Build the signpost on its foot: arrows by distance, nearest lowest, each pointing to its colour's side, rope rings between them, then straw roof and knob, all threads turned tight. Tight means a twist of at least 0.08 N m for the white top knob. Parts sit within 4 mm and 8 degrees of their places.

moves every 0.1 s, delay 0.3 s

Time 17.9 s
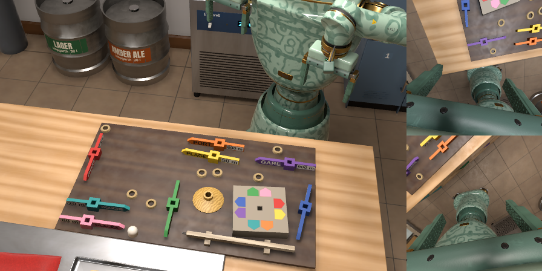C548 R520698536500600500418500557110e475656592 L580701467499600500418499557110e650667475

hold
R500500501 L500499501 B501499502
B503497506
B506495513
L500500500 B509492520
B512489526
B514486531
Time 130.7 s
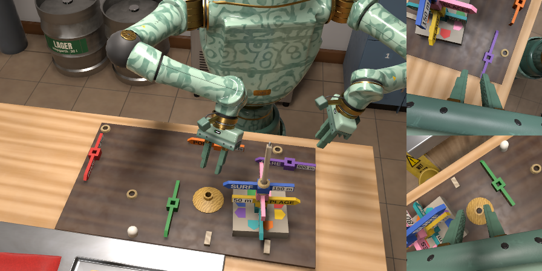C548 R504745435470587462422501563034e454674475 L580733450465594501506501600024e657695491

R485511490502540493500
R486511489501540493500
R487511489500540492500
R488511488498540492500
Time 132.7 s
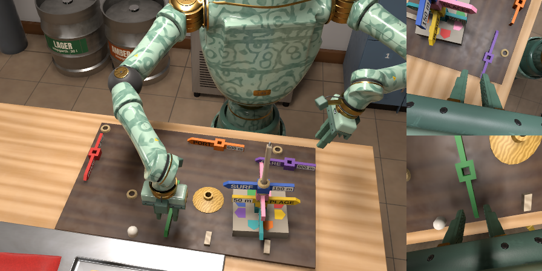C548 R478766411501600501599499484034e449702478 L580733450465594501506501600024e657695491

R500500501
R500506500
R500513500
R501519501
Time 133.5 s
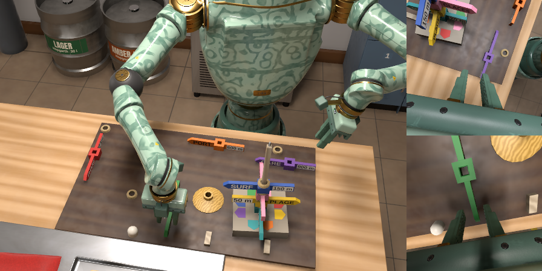C548 R478772411501600500599499484034e450707478 L580733450465594501506501600024e657695491

R500501501
hold
hold
R500499501499500500466
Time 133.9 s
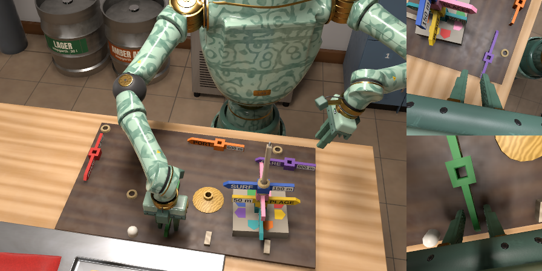C548 R478777411501600500599499484034e451708478 L580733450465594501506501600024e657695491

hold
hold
hold
R500498500
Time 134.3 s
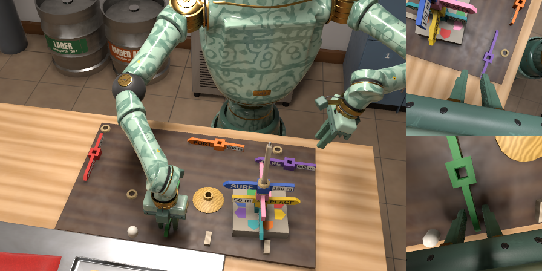C548 R478777411501600499599499484014e450708478 L580733450465593501506501600024e657695491

R500492500
R500484501500499500500
R503473502500496500500
R507464503500491500500
R513465506501482501500
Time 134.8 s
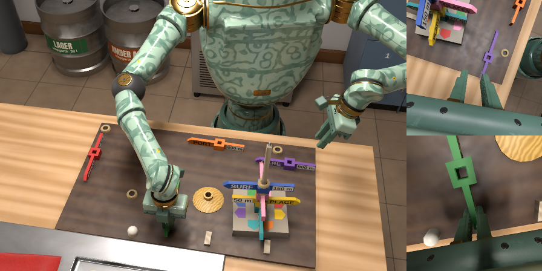C548 R478776411501600499599499484009e450708478 L580733450465594501506501600024e657695491

R519470509501473501500
R524471511501465500500
R527468513500460500500
R529466514500459500500
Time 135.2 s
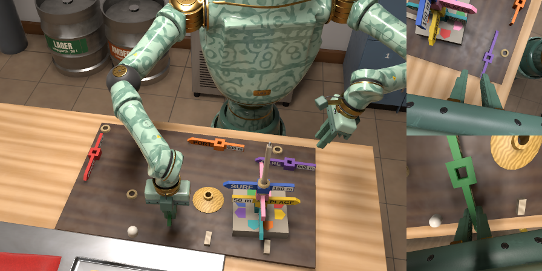C548 R481763413500600499600500499009e448701478 L580733450465594501506501600024e657695491

R529466514501458500500
R530467514501458500500
R530467513501458500500
R529466513501458500500
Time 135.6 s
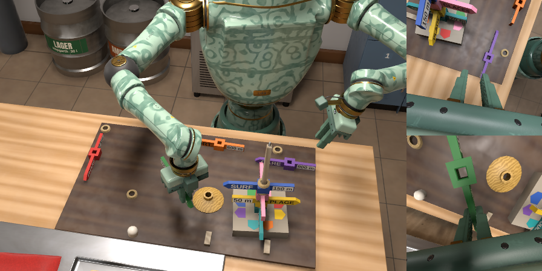C548 R492749418500600499585501553009e448692477 L580733450465594501506501600024e657695491

R529466514501458500500
R529466514500458500500
R529466513500458500500
R529467513500457500500
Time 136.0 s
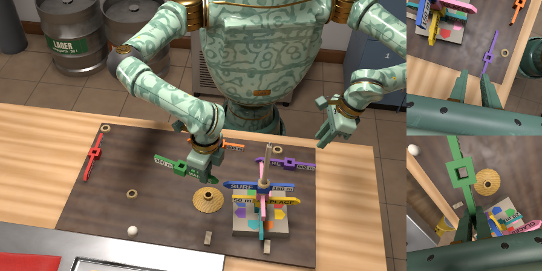C548 R505735423500600499536501593009e452682474 L580733450465594501506501600024e657695491

R530467514500458500500
R530466514501458501500e522478498
R529466513501458501500
R529467513500458500500
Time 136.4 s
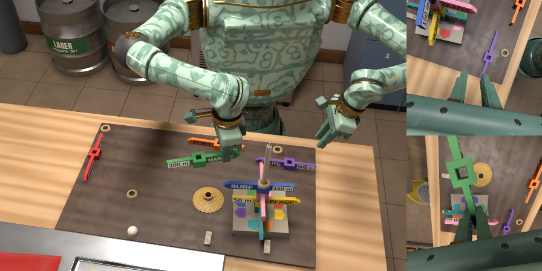C548 R518720429500600499473501596009e459671473 L580733450465594501506501600024e657695491

R528467513500459500500
R525470512500463500500
R523475511500467500500
R518483509500474500500
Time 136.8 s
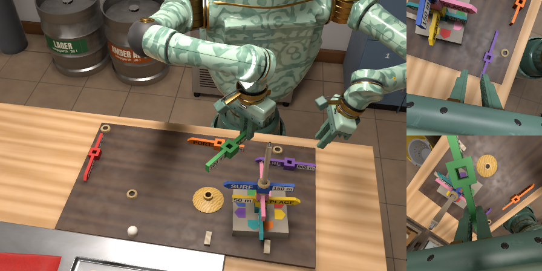C548 R532704435500600499416500555009e471658473 L580733450465594501506501600024e657695491

R513492506500481500500
R507503504500488500500
R503510502500495500500
R501508500
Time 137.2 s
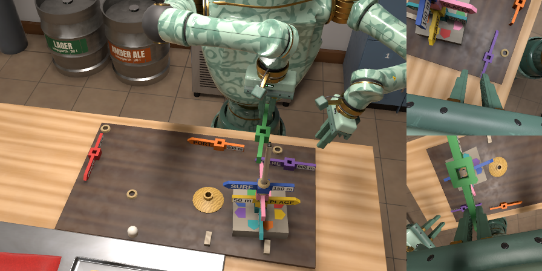C548 R541696439499600499401500516009e478653474 L580733450465594501506501600024e657695491

hold
hold
hold
R499502499501500500500
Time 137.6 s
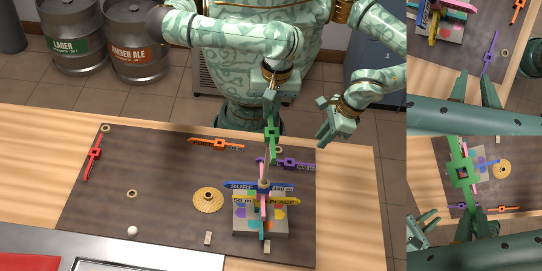C548 R543698440500600500400500506009e479654473 L580733450465594501506501600024e657695491

R498504498
R499507499501500499500
R499509499
R499510500
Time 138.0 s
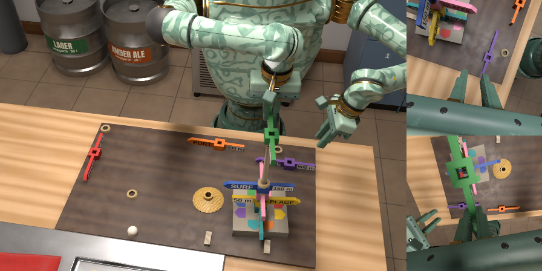C548 R542699439500600501400500506009e479655473 L580733450465593501506501600024e657695491

R500511501
R500513501
R500517501
R500526500
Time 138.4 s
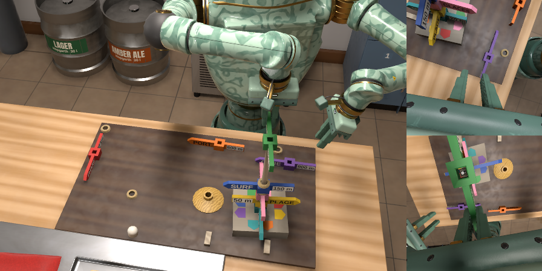C548 R542703439501600501400500506009e478657472 L580733450465594501506501600024e657695491

R500533500
R500538501
R500539501e496527493
R500538501
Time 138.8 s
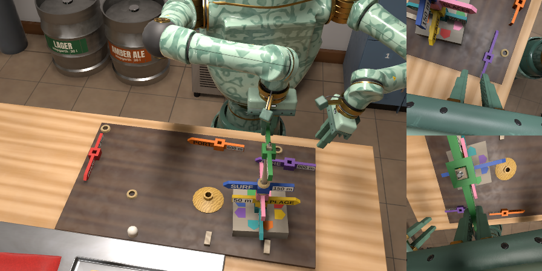C548 R542713439500600501400500506009e477661471 L580733450465593501506501600024e657695491

R500536501
R500528501
R500519501
R500512500
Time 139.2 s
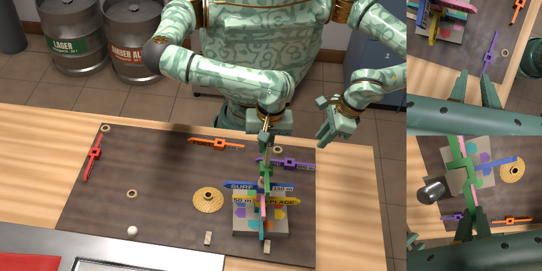C548 R542729439501600501400500506009e475672468 L580733450465594501506501600024e657695491

R499508501
hold
R500500501500500500515
hold
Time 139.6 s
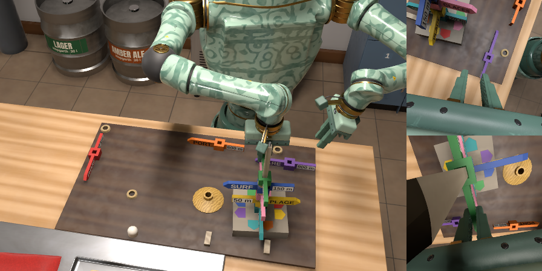C548 R542738439501600501400501506009e475678467 L580733450465594501506501600024e657695491

hold
hold
hold
hold
